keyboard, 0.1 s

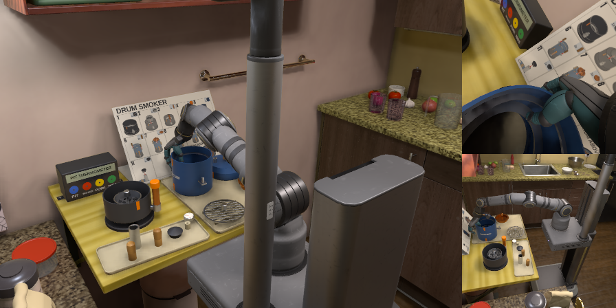R -201 640 1272, 14 99 -8, -83 16 53, 28, tips 13 19 104, 20 60 105, 5 60 105. Base. Camera 718, 0 43 90, 100 0 0

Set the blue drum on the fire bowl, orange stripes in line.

> x1 thumb 0 2 0 index 0 -2 0 middle 0 -2 0
